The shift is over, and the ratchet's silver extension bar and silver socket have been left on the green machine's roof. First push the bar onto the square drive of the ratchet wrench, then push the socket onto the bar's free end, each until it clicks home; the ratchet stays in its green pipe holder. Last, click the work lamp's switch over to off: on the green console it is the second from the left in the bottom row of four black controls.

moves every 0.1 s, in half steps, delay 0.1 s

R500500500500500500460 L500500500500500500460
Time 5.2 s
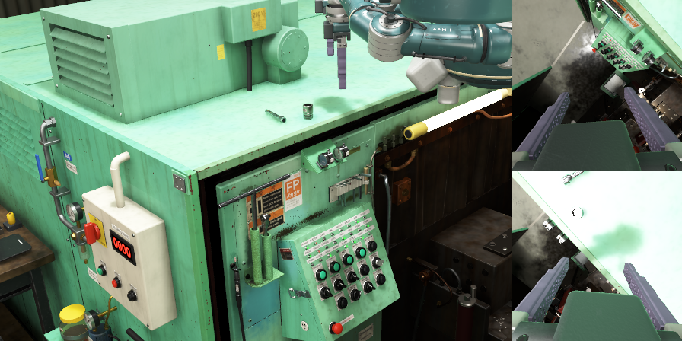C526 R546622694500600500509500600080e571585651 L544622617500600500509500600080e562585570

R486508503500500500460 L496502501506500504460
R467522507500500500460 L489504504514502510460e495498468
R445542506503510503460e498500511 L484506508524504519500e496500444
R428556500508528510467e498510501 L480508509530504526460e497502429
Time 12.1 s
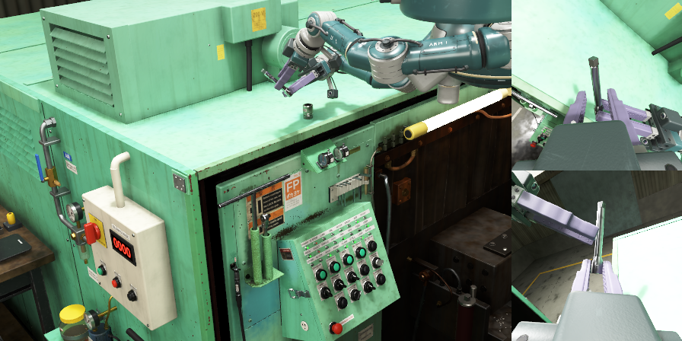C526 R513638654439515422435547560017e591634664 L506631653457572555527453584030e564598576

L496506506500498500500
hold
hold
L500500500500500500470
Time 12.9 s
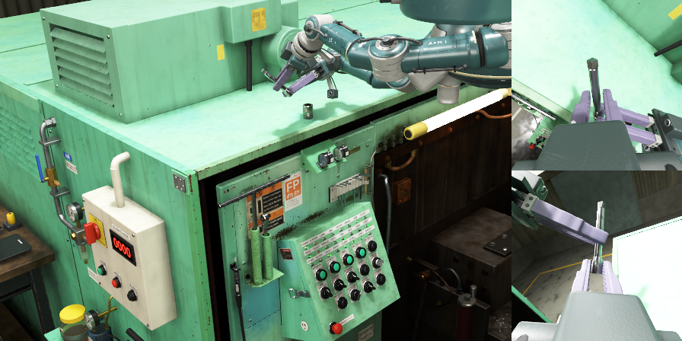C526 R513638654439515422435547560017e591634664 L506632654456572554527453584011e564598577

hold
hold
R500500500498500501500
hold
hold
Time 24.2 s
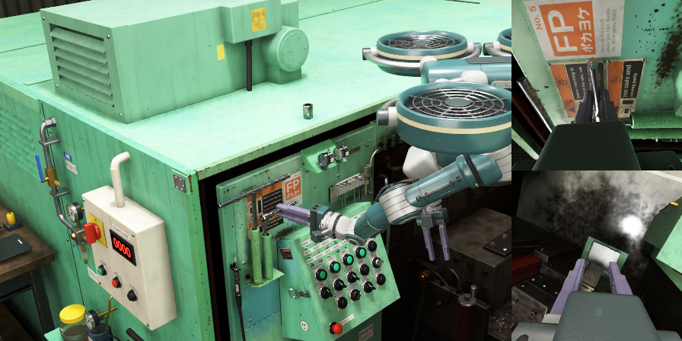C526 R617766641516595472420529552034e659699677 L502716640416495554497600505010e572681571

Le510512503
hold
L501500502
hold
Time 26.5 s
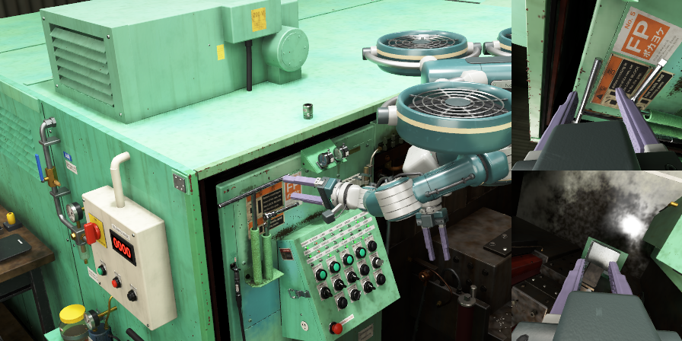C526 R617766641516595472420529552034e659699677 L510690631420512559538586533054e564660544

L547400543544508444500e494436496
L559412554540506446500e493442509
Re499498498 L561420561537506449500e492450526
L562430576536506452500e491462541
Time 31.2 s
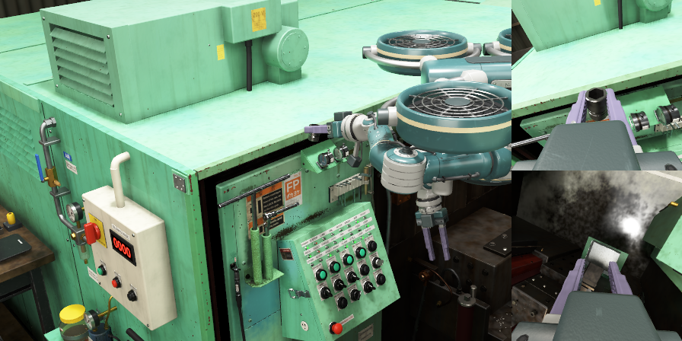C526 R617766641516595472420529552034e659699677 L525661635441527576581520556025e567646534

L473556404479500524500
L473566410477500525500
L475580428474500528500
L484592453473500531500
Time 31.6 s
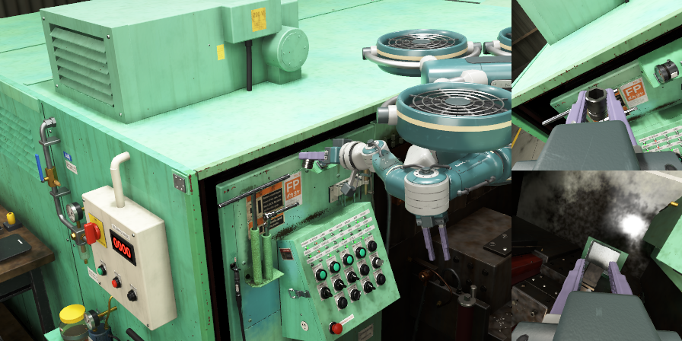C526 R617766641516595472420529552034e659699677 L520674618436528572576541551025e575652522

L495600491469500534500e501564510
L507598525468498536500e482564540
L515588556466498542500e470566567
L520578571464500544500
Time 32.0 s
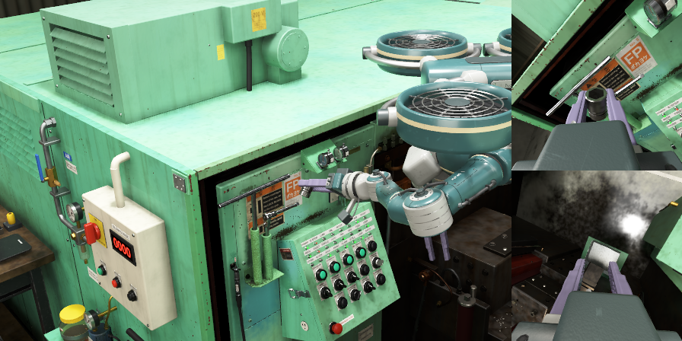C526 R617766641516595472420529552034e659699677 L521693620429526566562568539025e573665528

L521570579462500543500
L522568583462500543500
L521564586464500542500
L517562587466500542500e504548615
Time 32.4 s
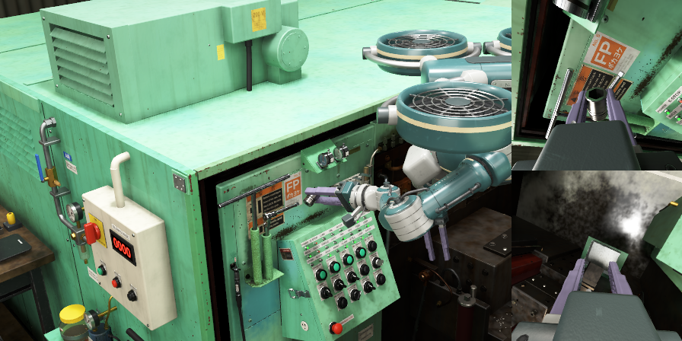C526 R617766641516595472420529552034e659699677 L525706637422520560538591519025e569677548

L512554585468500536500
L504544579473500531500
L495530565482500517500
L487518549490500508500
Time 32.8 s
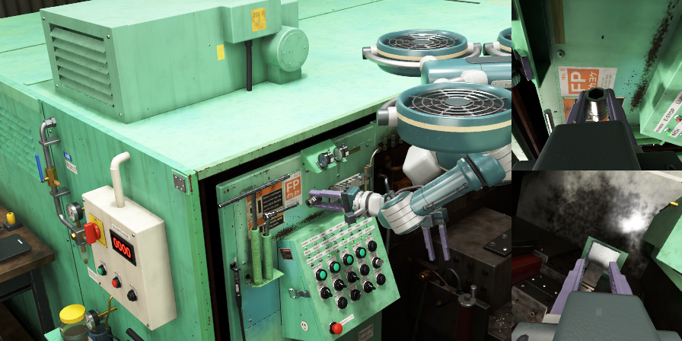C526 R617766641516595472420529552034e659699677 L526715652419513557517598502025e573684568

L488508525
L493504511
hold
hold
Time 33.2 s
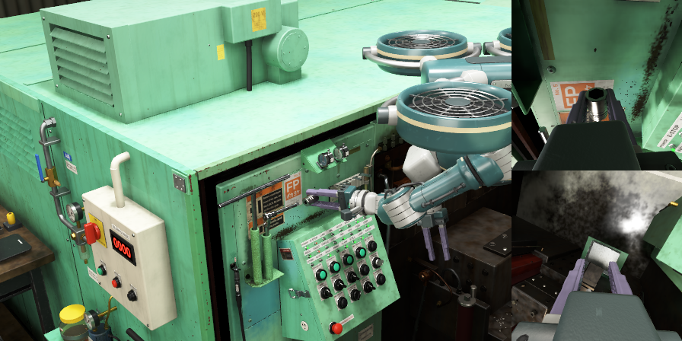C526 R617766641516595472420529552034e659699677 L524717656419514556517599500025e574684572

hold
L489500504
L477500508502500499500
L473498503
L478498493
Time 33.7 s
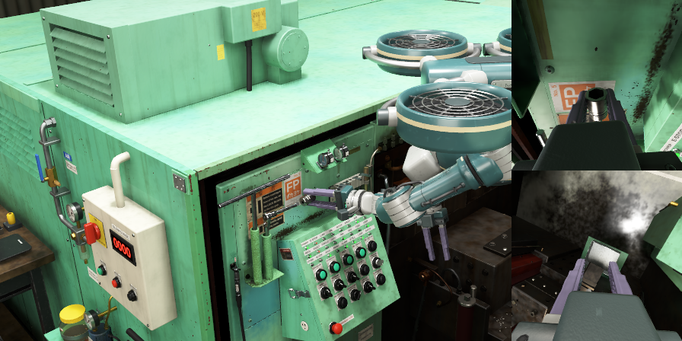C526 R617766641516595472420529552034e659699677 L521716657419513557517599501025e574684573

L486500490
L493504492
L497506497
L497508497
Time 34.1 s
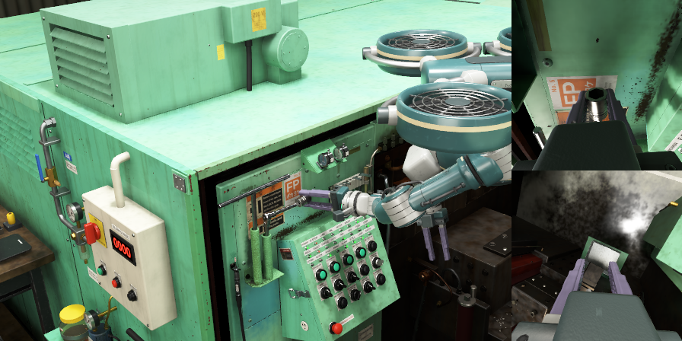C526 R617766641516595472420529552034e659699677 L519717655419513557517599501025e573683572

L497506497498498505500
L497504497493498509500
L497502497489500510500
L494500496489500510500
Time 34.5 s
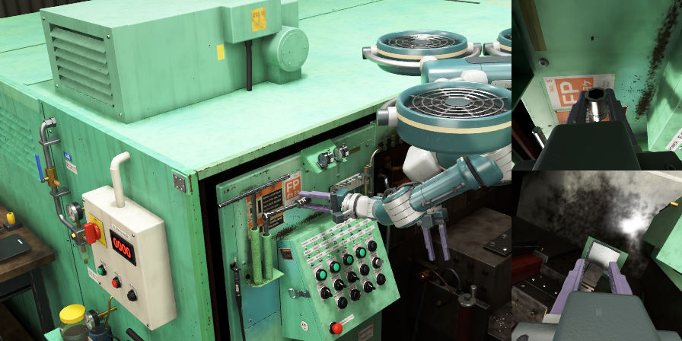C526 R617766641516595472420529552034e659699677 L519718655418511556512599497025e574684573

L493496492493500509500
L490494491494500506500
L486490490500500500500e487486494
L486488490503500497500
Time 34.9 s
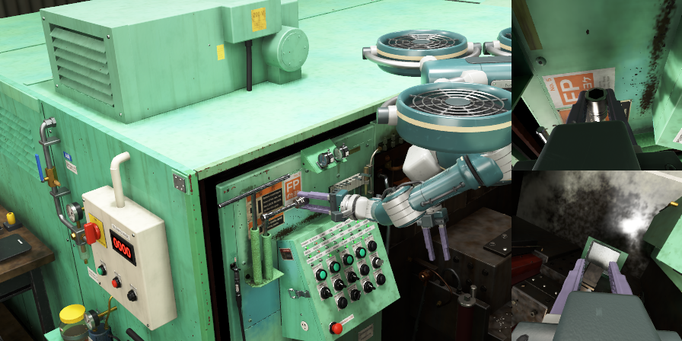C526 R617766641516595472420529552034e659699677 L517717653417510555508599493025e574684573

L486490490505500496500
L490494491
L491498493
L488500489
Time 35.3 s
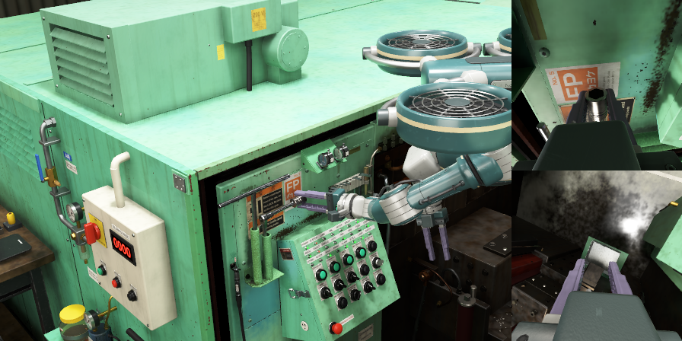C526 R617766641516595472420529552034e659699677 L516715652418511557510599495025e571681570

L485500488
L485500486
hold
hold
hold
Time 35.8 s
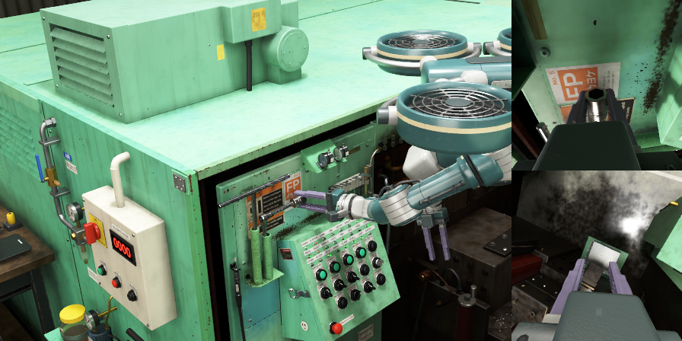C526 R617766642516595472420529552034e659699677 L516715652419511558510599496025e571681570

L481500483
L479500482
L476500481
hold
hold
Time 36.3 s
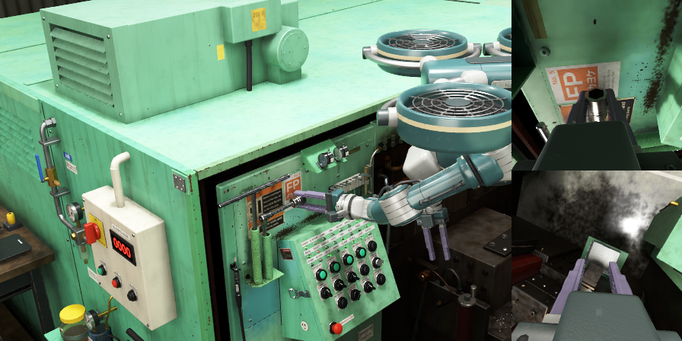C526 R617766642516595472420529552034e659699677 L515715652419511558510599496025e571681570

L490502491
L500502500497492503500
L506508504496494506500
L511512507493496509500
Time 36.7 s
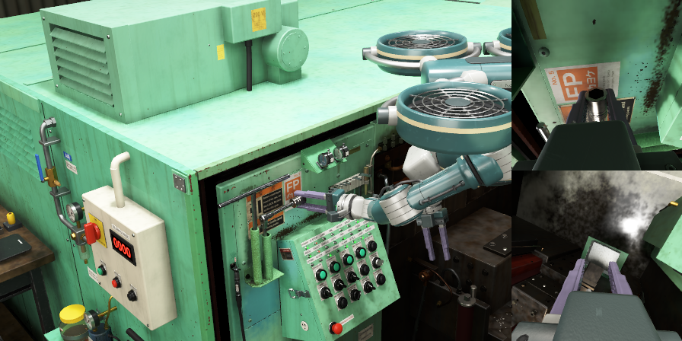C526 R617766641516595472420529552034e659699677 L516716653418510556508600495025e572682572

L511514509491498510500
L511512509492500507500
L506508506
L505504502497500503500
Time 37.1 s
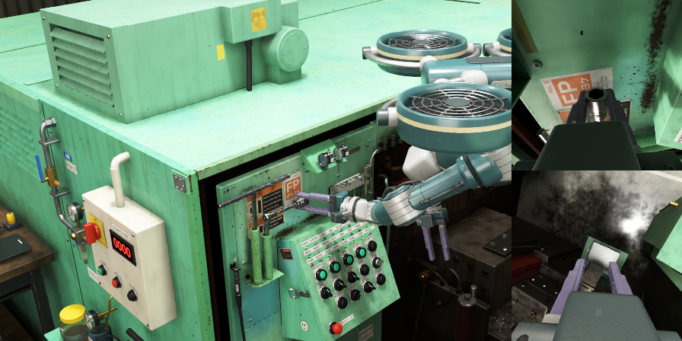C526 R617766641516595472420529552034e659699677 L517718654417508556503600491025e574684574

L503502501498498501500
hold
hold
L503500501500500500529
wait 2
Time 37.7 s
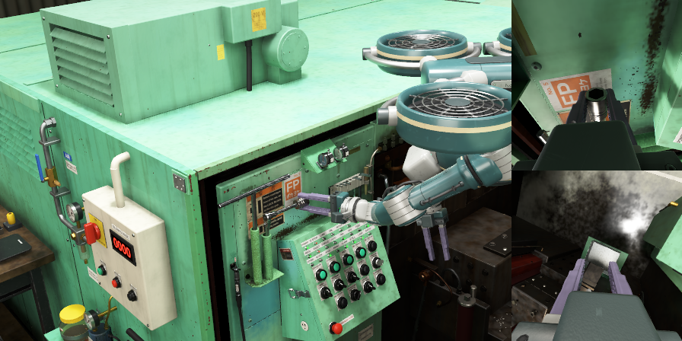C526 R617766641516595472420529552034e659699677 L518718654417508556503599490025e574684574

hold
hold
hold
hold
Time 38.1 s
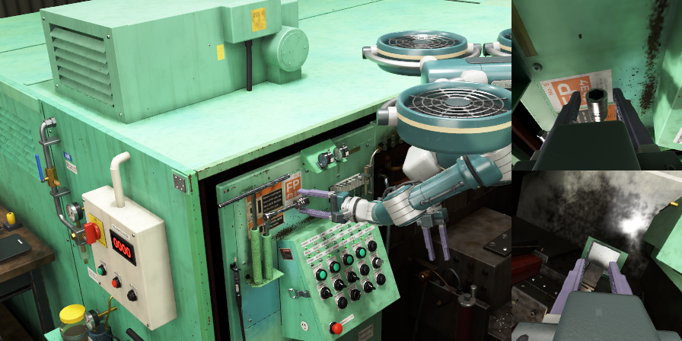C526 R617766641516595472420529552034e659699677 L518718654417508556503599490054e574684575

hold
L503500497
L517498481
L536500464501500497500
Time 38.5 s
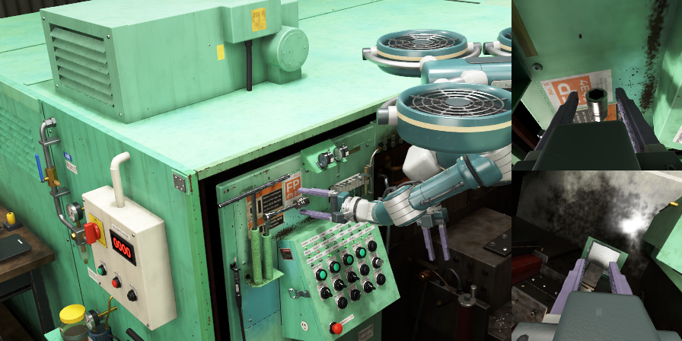C526 R617766641516595472420529552034e659699677 L519718653417508556503599490054e574684573

L560514452507500485500
L573532449515502469500e500512434
L580552451522504459500e508518438
L579566458525504455474e518522447
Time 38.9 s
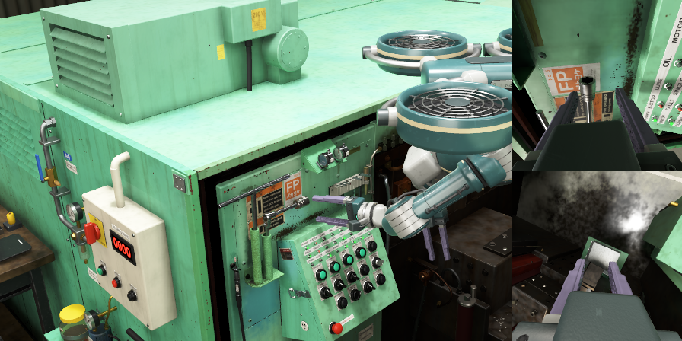C526 R617766641516595472420529552034e659699677 L532723644420517558520598498054e574686561

L581576464526504453500e525528451
L581576466525504451500e529526454
L582578463523504452500
L579574464524504454500
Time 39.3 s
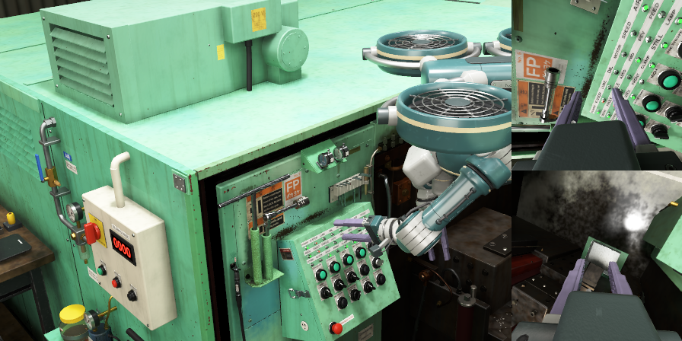C526 R617766641516595472420529552034e659699677 L548738637429531564550586513034e579692551

L570572465522504459500
L562566466519502464500
L546556469512502475500
L534542476509502482500e514506487
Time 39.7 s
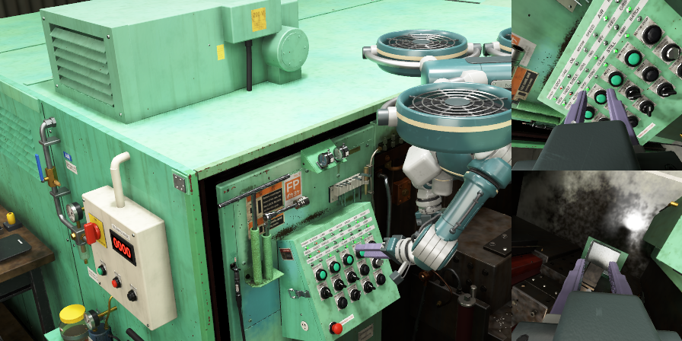C526 R617766641516595472420529552034e659699677 L560751630439539569569568522028e586696544

L517524488505502490500
hold
hold
hold
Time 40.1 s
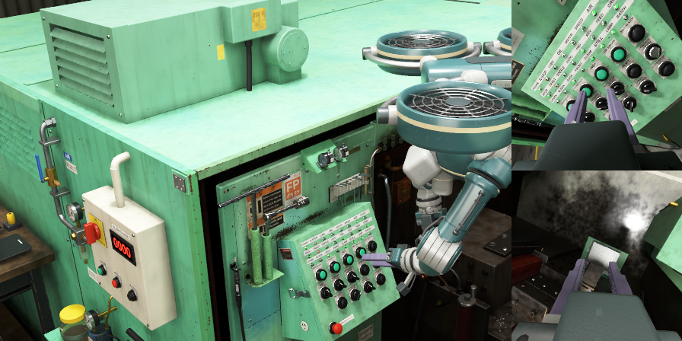C526 R617766641516595472420529552034e659699677 L563754628442540571573565523028e587696544

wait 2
R500504500 L500502500
R500514500e501514502 L499514498e499514498
R500528500e501530502 L500530500e499530498
R500544500e501544502 L500546500e500546500
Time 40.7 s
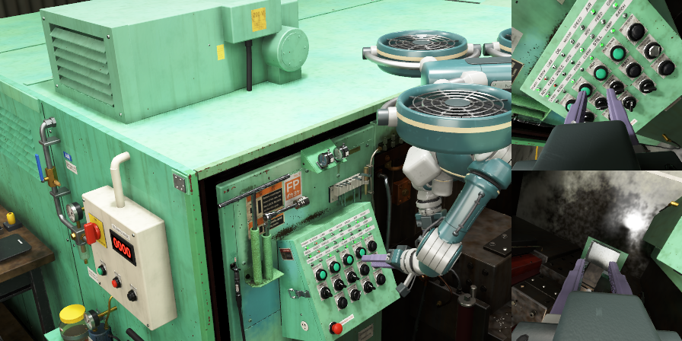C526 R617769641516595472420529552034e658702677 L563757628442540571573565523028e587698544

R500554500e500546500 L500554500e503550503
R500556500e499546498 L500554500e503550503
R500548500e500546500 L500548500e503546501
R500546500e500546500 L500546500e500546500
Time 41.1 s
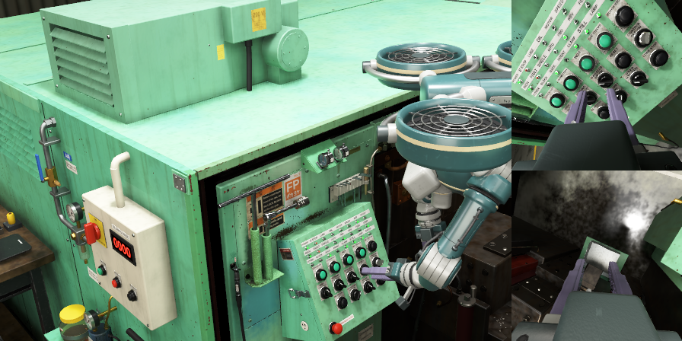C526 R617779641516595472420529552034e658711677 L563767628442540571573565523028e587708544

R500544500e500546500 L500546500e500546500
R500546500e500546500 L500546500e500546500
R500546500e500546500 L500544500e500546500
R500546500e500546500 L500544500e500546500
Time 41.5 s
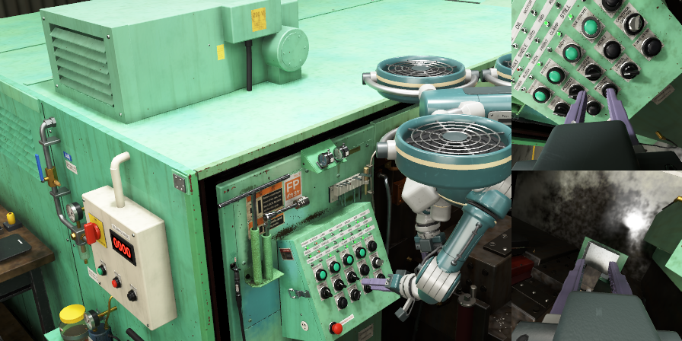C526 R617788641516595472420529552034e658720677 L563776628442540571573565523028e587717544

R500544500e500546500 L500544500e500546500
R500538500e503544501 L500538500e497542497
R500524500e503536501 L500526500e494534496
hold
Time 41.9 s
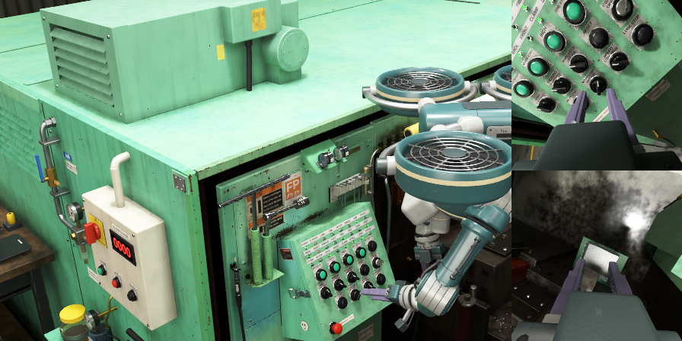C526 R617795641516595472420529552034e659728677 L563784628442540571573565523028e587725544

hold
hold
hold
hold
L488508513
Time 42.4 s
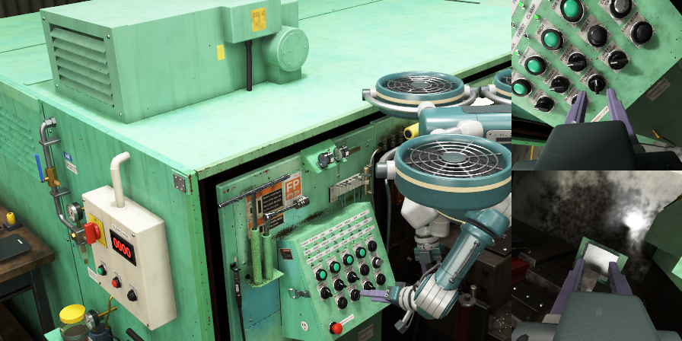C526 R617795641516595472420529552034e659729677 L563784628442540571573565523028e587726544

L477516525
L471518533
L478516529
L484512520
